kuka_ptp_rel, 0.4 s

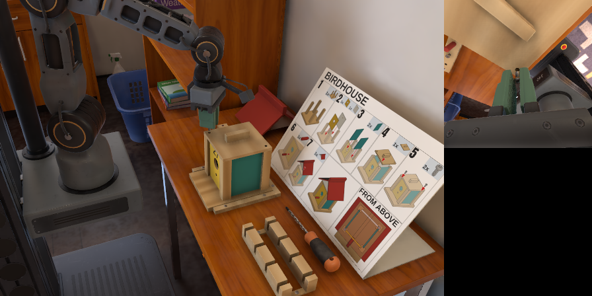R joints 25 -6 121 0 65 -163, 375 -136 177, -1 0 -100, -67 -74 0, 9. Torso joints 356. Base. Camera 82 -907 678, 32 75 -58, 92 -39 0

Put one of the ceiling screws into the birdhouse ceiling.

PTP_REL {A1 0.22, A2 0.35, A3 0.53, A4 0.47, A5 -0.83, A6 0.00}
GRIP(0.1)
